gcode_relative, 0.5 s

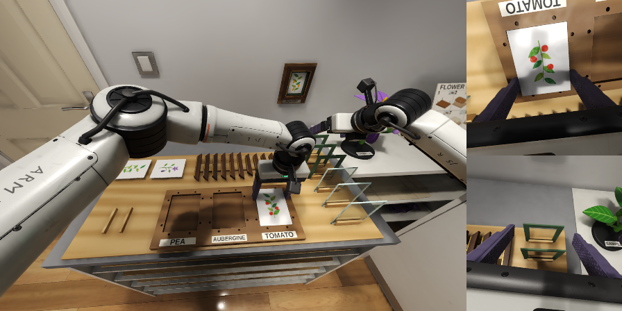R 637 -314 172, 70 1 -72, 1 -100 0, 116. L 453 -110 41, 9 4 -100, -11 99 3, 99. Base. Head 3 43. Camera 153 3 501, 73 3 -68, 4 -100 0

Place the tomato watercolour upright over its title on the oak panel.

T2 G91 G1 X-0.8 Y0.4 Z-2.2 A-1.6 B-0.8 C0.0 S110.0
